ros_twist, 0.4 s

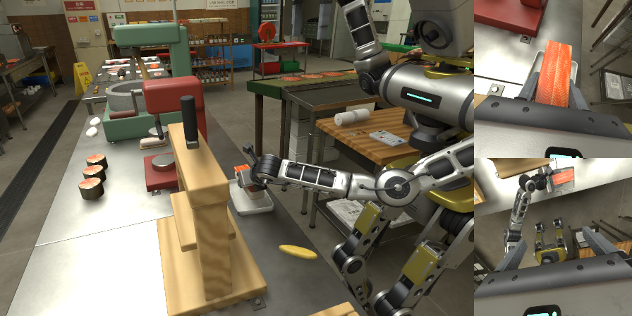R 384 -126 1337, 0 0 -100, 0 -100 0, 110. L 521 -198 890, 1 -77 -64, -100 -1 0, 51. Camera 792 546 1397, -26 -84 -47, -95 32 -3

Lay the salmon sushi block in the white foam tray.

right_twist: {linear: {x: 0.000, y: 0.000, z: 0.000}, angular: {x: 0.00, y: 0.00, z: 0.00}}
right_gripper: {position: 0.110}
left_twist: {linear: {x: -0.004, y: -0.010, z: 0.000}, angular: {x: 0.00, y: 0.00, z: -0.05}}
left_gripper: {position: 0.049}
